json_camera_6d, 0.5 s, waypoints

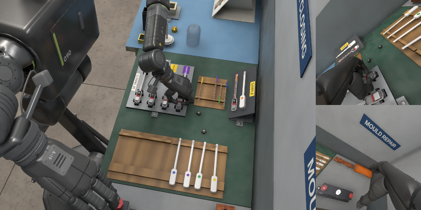R -131 148 650, 0 60 80, 93 28 -22, 96, tips 15 -12 123, 21 106 124, 4 106 125, -13 107 122, -28 104 102. L 81 -3 1358, 0 60 80, -99 -14 10, 3, tips 18 -33 107, 18 -58 108, 6 -45 64, -10 -42 58, -21 -41 52. Base. Camera 1102, 0 -60 -80
{"right": {"position": [-0.131, 0.148, 0.650], "rotation": [0.355, -0.749, 0.559, 0.935, 0.282, -0.215], "gripper": 0.096, "thumb": [0.015, -0.012, 0.123], "index": [0.021, 0.106, 0.124], "middle": [0.004, 0.106, 0.125], "ring": [-0.013, 0.107, 0.122], "little": [-0.028, 0.104, 0.102]}, "left": {"position": [0.081, -0.003, 1.358], "rotation": [-0.172, 0.786, -0.593, -0.985, -0.137, 0.104], "gripper": 0.003, "thumb": [0.018, -0.033, 0.107], "index": [0.018, -0.058, 0.108], "middle": [0.006, -0.045, 0.064], "ring": [-0.010, -0.042, 0.058], "little": [-0.021, -0.041, 0.052]}, "base": [0.000, 0.000, 0.000]}

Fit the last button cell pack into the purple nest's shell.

{"right": {"position": [-0.131, 0.148, 0.650], "rotation": [0.355, -0.750, 0.559, 0.935, 0.283, -0.214], "gripper": 0.096, "thumb": [0.015, -0.012, 0.123], "index": [0.021, 0.106, 0.124], "middle": [0.004, 0.106, 0.125], "ring": [-0.013, 0.107, 0.122], "little": [-0.028, 0.104, 0.102]}, "left": {"position": [0.080, -0.002, 1.359], "rotation": [-0.172, 0.786, -0.594, -0.985, -0.138, 0.104], "gripper": 0.010, "thumb": [0.018, -0.028, 0.106], "index": [0.018, -0.065, 0.108], "middle": [0.006, -0.045, 0.066], "ring": [-0.010, -0.041, 0.060], "little": [-0.021, -0.040, 0.053]}, "base": [0.000, 0.000, 0.000]}
